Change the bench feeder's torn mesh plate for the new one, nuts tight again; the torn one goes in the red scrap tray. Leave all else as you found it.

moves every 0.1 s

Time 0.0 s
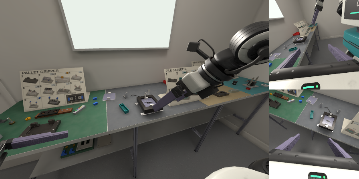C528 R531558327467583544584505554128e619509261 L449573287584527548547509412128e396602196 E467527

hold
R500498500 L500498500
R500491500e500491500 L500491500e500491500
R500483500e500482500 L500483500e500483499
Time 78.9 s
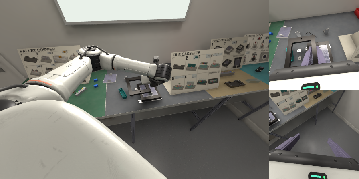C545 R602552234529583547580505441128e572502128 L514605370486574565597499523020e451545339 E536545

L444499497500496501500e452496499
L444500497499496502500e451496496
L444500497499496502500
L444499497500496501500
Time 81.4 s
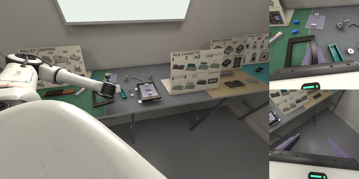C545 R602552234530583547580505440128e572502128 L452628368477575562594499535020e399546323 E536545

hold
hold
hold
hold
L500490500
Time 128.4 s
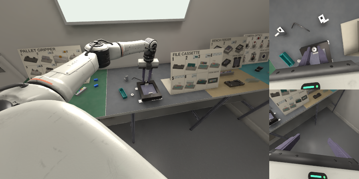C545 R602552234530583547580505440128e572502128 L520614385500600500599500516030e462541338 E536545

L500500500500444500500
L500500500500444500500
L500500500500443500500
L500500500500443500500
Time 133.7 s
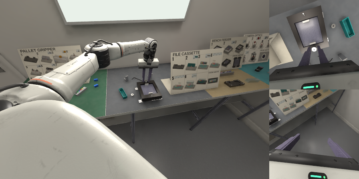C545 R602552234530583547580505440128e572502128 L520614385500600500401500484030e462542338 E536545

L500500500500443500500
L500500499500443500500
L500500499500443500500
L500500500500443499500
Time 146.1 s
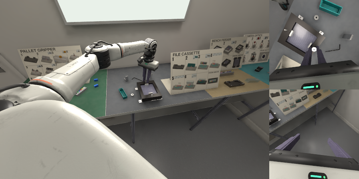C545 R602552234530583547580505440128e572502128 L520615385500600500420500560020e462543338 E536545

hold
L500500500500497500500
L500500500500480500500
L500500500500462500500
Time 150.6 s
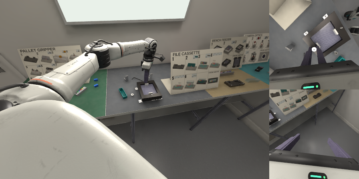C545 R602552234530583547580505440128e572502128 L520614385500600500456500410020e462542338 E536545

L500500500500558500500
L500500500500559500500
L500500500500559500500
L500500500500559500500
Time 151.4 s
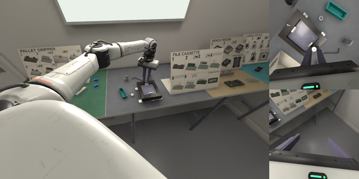C545 R602552234530583547580505440128e572502128 L520614385500600500413500550021e462542338 E536545

L500500500500519500500
hold
hold
hold
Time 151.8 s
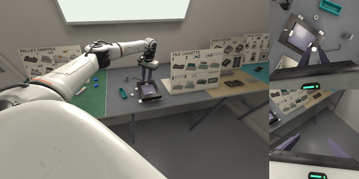C545 R602552234530583547580505440128e572502128 L520614385500600500419500559034e462542338 E536545

hold
hold
hold
L499492499500486500500
L497485497500471500500
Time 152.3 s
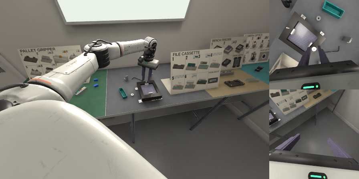C545 R602552234530583547580505440128e572502128 L520612384500600500411500546034e461542338 E536545

L490482491500459500500
Re500500499 L482485485500450500500e469488504
L476491479500447500500
L472497475500446500500
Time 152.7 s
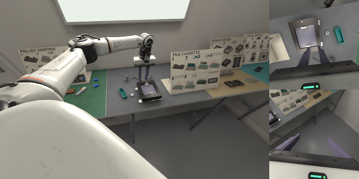C545 R602552234530583547580505441128e572502128 L512607377500600501403500474034e449537339 E536545

L470500474499445500500
L469501473499444500500
L470505474499444500500
L473511476499443500500
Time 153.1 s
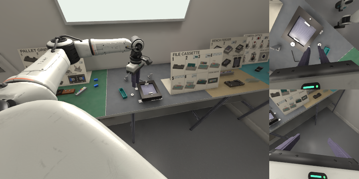C545 R602552234529583547580505441128e572502128 L499608366500600501456501410034e431538338 E536545

L480522482499443500500
L488530489499444499500e486509496
L494529495499452500500e494507498
L498522498499462500500e501507500
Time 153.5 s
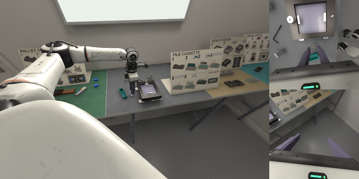C545 R602552234530583547580505441128e572502128 L494619362500600500525500403034e424541336 E536545

L500513500500477500500e501505500
Le500501500
hold
hold
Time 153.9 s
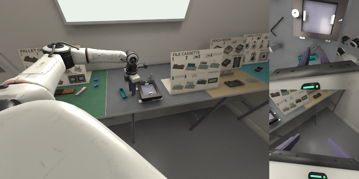C545 R602552234530583547580505440128e572502128 L494622362500600500544500410034e424542336 E536545

hold
hold
L500507499
L500515499
L500518500
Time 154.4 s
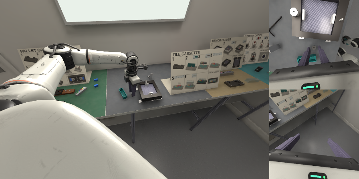C545 R602552234530583547580505440128e572502128 L494625361500600500544500410034e425544336 E536545

L500515500
L500509500
hold
hold
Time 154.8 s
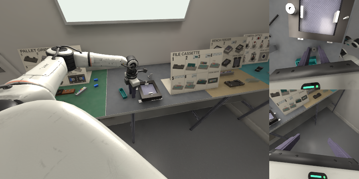C545 R602552234530583547580505440128e572502128 L494629362500600500544500410034e425545336 E536545

L500500500500500500466
hold
hold
hold
hold
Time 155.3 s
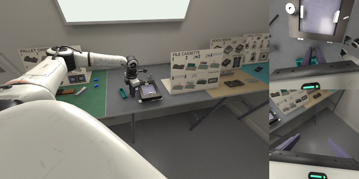C545 R602552234530583547580505440128e572502128 L494629362500600500544500410020e425545336 E536545

hold
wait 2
L500492500500487500500
L500482500500473500500
L501469500500461500500
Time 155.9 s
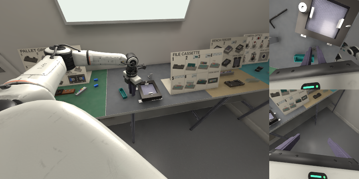C545 R602552234530583547580505440128e572502128 L494624361500600500567500426020e424544336 E536545

L502461499500452500500
L508459497500448500500e503485502
L516463494500448500500e511484503
L528476490499448500500
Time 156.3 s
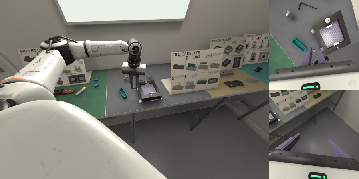C545 R602552234530583547580505440128e572502128 L498608360500600501599500485020e426538337 E536545

L538489486499448500500
L543496485500448501500
L543499485500448500500
L542501485500448499500
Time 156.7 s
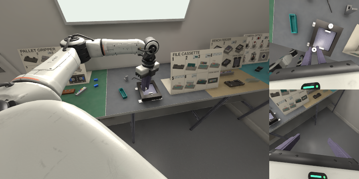C545 R602552234530583547580505440128e572502128 L517606353500600500574500567020e442537339 E536545

L538504486500449499500e533497500
L525509491500457500500e524501500
L512513496500467500500e511506500
L503511499500482499500
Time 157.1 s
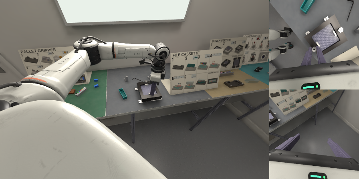C545 R603553234530583547580505440128e572502128 L527611349500600500525500597020e453539339 E536545

L500504500500494499500
hold
hold
hold
L500502500501500501500
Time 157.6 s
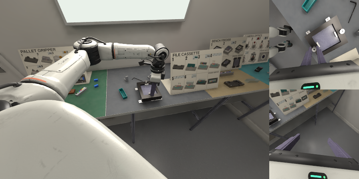C545 R602553234530583547580505440128e572502128 L527611350500600500522500597020e452539339 E536545

L501504499
L501505499
L500505500
L499505500
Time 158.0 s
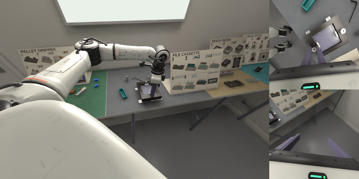C545 R602553234530583547580505440128e572502128 L527613349500600501522500597020e453540339 E536545

L499505500
L500505500
L500505500
hold
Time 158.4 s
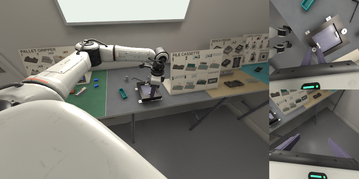C545 R602553234530583547580505440128e572502128 L527615349500600501522499597020e453541339 E536545

hold
L500500499499521500500
L500500499499543500500
L500500499499553500500
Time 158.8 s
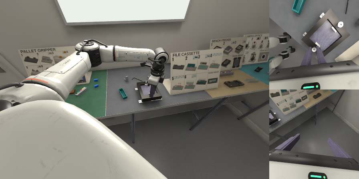C545 R602553234530583547580505440128e572502128 L527615349500600501552500585020e453541339 E536545

L500500499500557501500
L500500499500558501500
L500500499499559500500
L500500499499559500500
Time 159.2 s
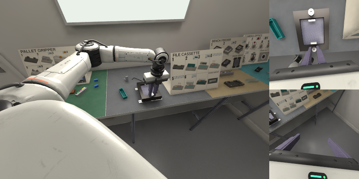C545 R602553234530583547580505440128e572502128 L527615349500600501599500514020e453541339 E536545

L500500499499559501500
L500500499500559501500e501497500
L500500500500558501500
L500500500499558501500
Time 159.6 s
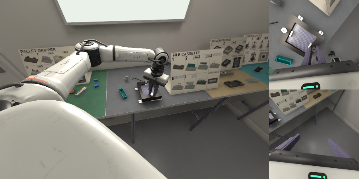C545 R602553234530583547580505440128e572502128 L527615349500600501573500432020e453541339 E536545

L500500500500559501500
L500500500500559500500
L500500500500559500500
L500500500500559500500
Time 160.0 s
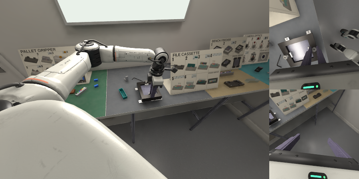C545 R602553234530583547580505440128e572502128 L527615349500600501492501400020e453541339 E536545

L500500500500558501500
L500500500500558501500
L500500500500559501500e500497500
L500500500499559500500
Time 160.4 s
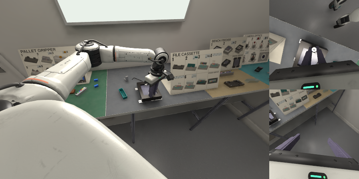C545 R602552234530583547580505440128e572502128 L527615350500600501418500443020e453541339 E536545

L500500500499559501500
L500500500500559501500
L500500500500558501500
L500500500500558501500
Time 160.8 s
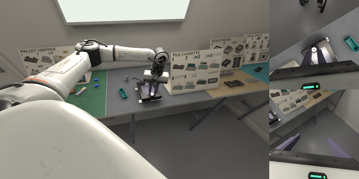C545 R602552234530583547580505440128e572502128 L527615349500600500404500529020e453541339 E536545

L500500500500558501500
L500500500500555501500
L500500500500549501510
L500500500500530500500
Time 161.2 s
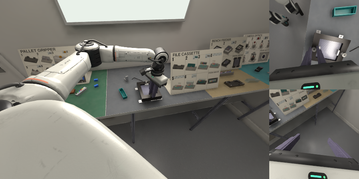C545 R602552234530583547580505440128e572502128 L527615349500600500456500590020e453541339 E536545

hold
hold
L500500500500497501500e502496500
L500500500500480501500e502495500
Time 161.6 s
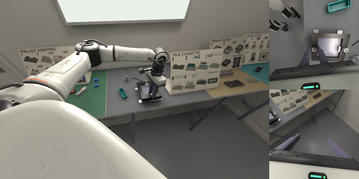C545 R602552234530583547580505440128e572502128 L527615349500600500463500593030e453541339 E536545

L500500500500460500500
L499500500500449500500
L499500500500445500500
L500500500501444500500
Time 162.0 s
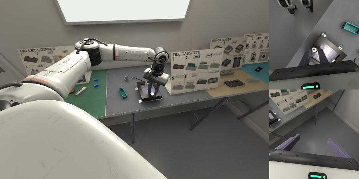C545 R602552234530583547580505440128e572502128 L527614349500600500411500546030e453540339 E536545

L500500500501444500500
L500500500500443499500
L500500500500443499500
L500500500500444500500
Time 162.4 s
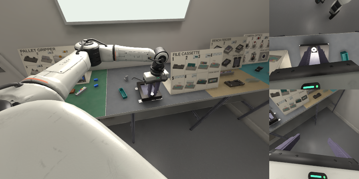C545 R602552234530583547580505440128e572502128 L527614349500600501407500462030e453541339 E536545

L501500500500444500500e501497500
L500500500500443500500
L500499500500443499500
L500499500500443499500
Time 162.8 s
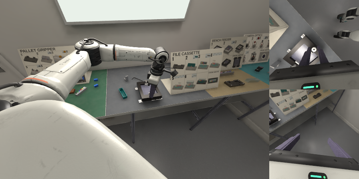C545 R602552234530583547580505440128e572502128 L527614349499600500458500409030e453540339 E536545

L500500500500443500500
L500500500500444500500
L500500500501444500500
L500500500500443500500e499498500
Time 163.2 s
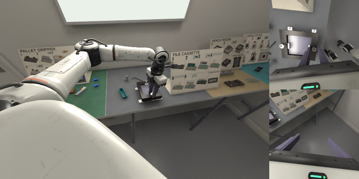C545 R602552234530583547580505440128e572502128 L527614350500600500552500414030e453541339 E536545

L500500500500443500500
L500500500500444500500
L500500500500444500500
L500500500500443500500
